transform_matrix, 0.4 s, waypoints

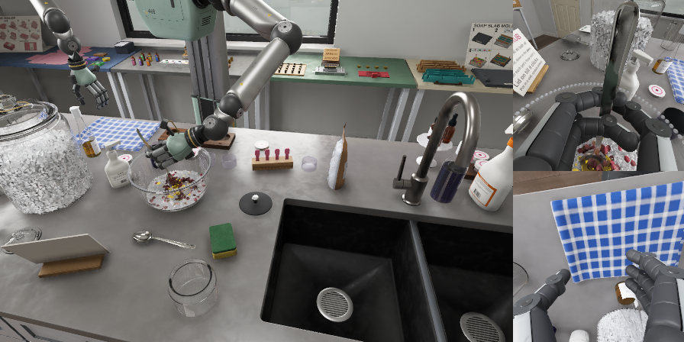R 398 -241 1058, 0 0 -100, -22 98 0, 78, tips 0 -50 145, 23 46 147, 0 46 147, -23 47 147. L 608 277 1061, 51 -76 -40, -83 -56 0, 0, tips 0 25 140, 23 20 119, 0 26 89, -23 20 119. Base. Camera 1113 936 1597, -69 -38 -62, -47 88 -3
right matrix: -0.975 -0.222 0.002 0.398 -0.222 0.975 0.001 -0.241 -0.002 0.001 -1.000 1.058; gripper: 0.078; thumb: 0.000 -0.050 0.145; index: 0.023 0.046 0.147; middle: 0.000 0.046 0.147; ring: -0.023 0.047 0.147
left matrix: 0.224 -0.829 0.513 0.608 -0.326 -0.559 -0.762 0.277 0.918 0.003 -0.396 1.061; gripper: 0.000; thumb: 0.000 0.025 0.140; index: 0.023 0.020 0.119; middle: 0.000 0.026 0.089; ring: -0.023 0.020 0.119
base: 0.000 0.000 0.000

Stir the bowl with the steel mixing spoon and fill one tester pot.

right matrix: -0.975 -0.222 0.002 0.398 -0.222 0.975 0.001 -0.241 -0.002 0.000 -1.000 1.057; thumb: 0.000 -0.049 0.145; middle: 0.000 0.047 0.147; ring: -0.023 0.046 0.147
left matrix: 0.223 -0.759 0.612 0.623 -0.249 -0.651 -0.717 0.285 0.943 0.007 -0.334 1.055; thumb: 0.000 0.024 0.138; index: 0.023 0.026 0.110; middle: 0.000 0.020 0.102; ring: -0.023 0.025 0.110
